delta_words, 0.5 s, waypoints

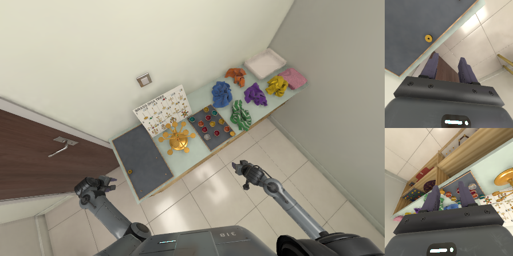R 288 843 80, -4 94 34, -99 -1 -10, 46. L -515 893 -39, 0 100 0, -30 0 -95, 49. Base. Head -6 69. Camera 1078, 0 93 36, 100 0 0

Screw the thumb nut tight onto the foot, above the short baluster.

R right 0 tipaway 0 L right 0 B424565340 E501500
